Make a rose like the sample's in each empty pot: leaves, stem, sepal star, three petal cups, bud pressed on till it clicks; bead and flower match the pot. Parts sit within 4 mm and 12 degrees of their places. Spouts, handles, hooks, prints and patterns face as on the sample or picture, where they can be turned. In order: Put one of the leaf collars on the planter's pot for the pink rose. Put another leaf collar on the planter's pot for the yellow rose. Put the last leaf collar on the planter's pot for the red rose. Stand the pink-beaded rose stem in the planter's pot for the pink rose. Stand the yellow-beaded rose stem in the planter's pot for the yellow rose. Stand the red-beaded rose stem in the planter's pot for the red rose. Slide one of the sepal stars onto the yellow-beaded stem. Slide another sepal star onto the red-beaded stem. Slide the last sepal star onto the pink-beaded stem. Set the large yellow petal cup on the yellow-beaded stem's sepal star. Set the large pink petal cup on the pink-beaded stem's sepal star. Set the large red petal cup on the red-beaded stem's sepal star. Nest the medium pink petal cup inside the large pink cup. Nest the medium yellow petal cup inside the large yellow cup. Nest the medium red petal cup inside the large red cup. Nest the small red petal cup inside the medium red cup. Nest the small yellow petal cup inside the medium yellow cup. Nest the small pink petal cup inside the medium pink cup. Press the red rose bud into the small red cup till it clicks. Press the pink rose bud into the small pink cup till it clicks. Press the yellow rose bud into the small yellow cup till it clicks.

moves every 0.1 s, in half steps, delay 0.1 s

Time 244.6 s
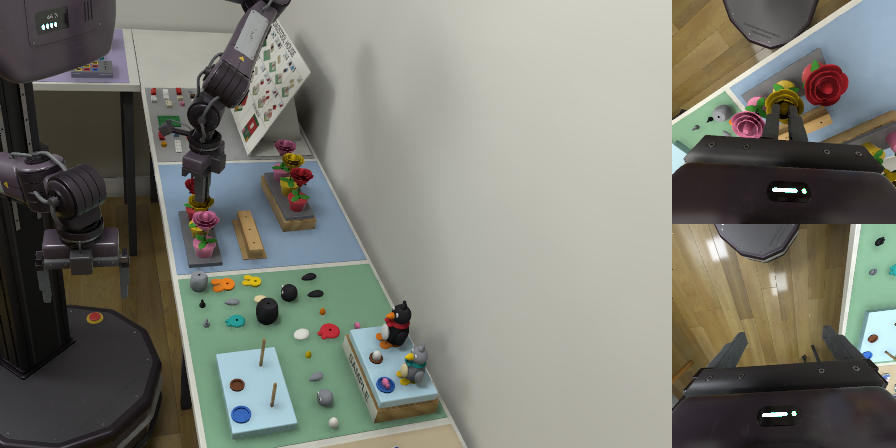C536 R427704451500600500597500526110e349670493 L460715548500600499530501595012e480619615

hold
hold
hold
hold
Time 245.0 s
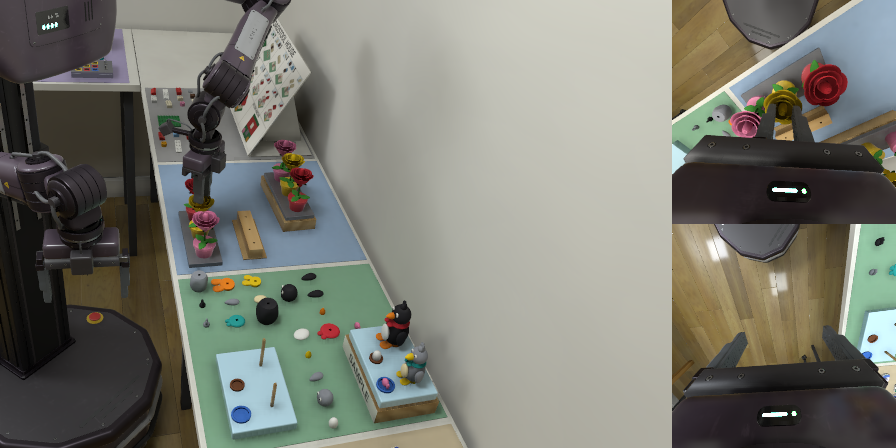C536 R427704451500600500597500526110e349670493 L460715549500600499530501595023e480619615

L498498499
hold
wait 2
L497484501
L499468502500500500537
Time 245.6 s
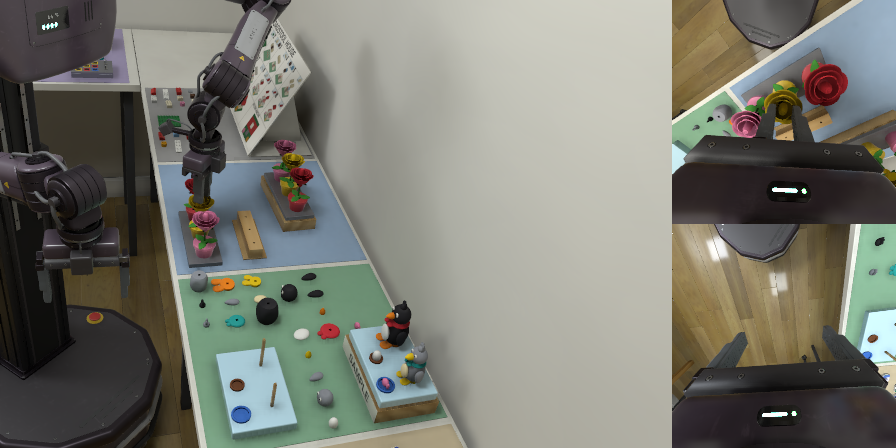C536 R427704451500600500597500526110e349670493 L460714548500600500530501595023e480619615

L510452504
L522442507
L531448511
L536462514
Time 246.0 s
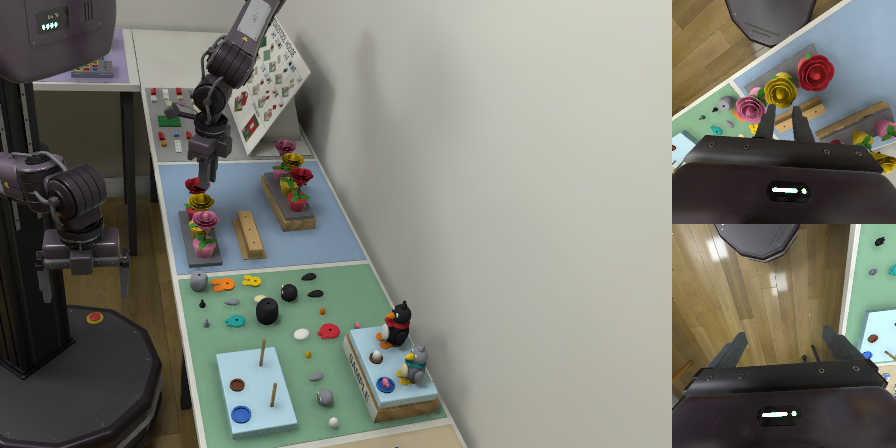C536 R427704451500600500597500526110e349670493 L463703549500600499530501595031e480615617

L530476512
L520488506
hold
L500498500
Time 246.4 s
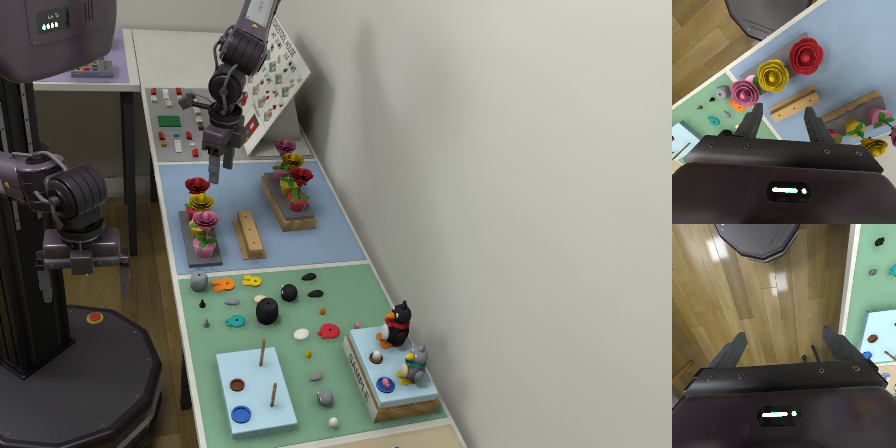C536 R427704451500600500597500526110e349670493 L469699551499600499530501595060e480611621

hold
hold
hold
hold
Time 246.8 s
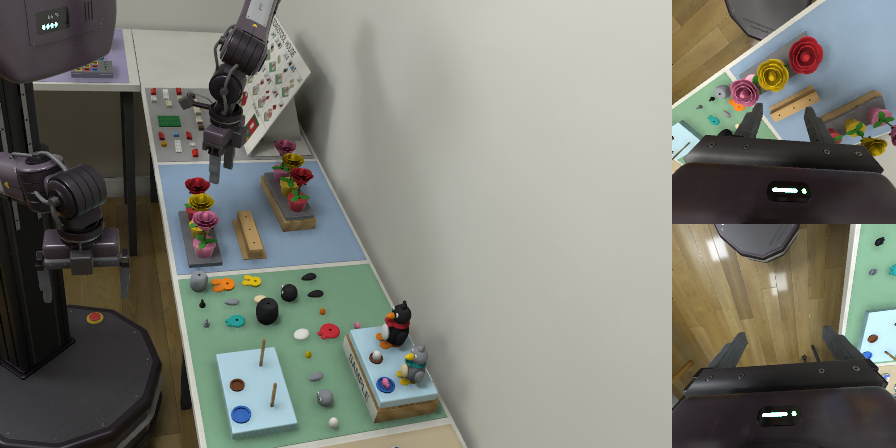C536 R427704451500600500597500526110e349670493 L469699551500600499530501595060e480611621

hold
hold
hold
hold
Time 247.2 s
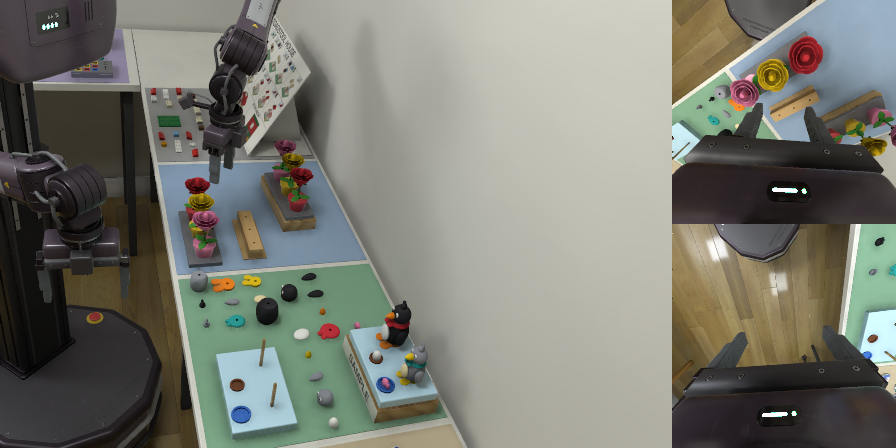C536 R427704451500600500597500526110e349670493 L469699551500600499530501595060e480611621

done
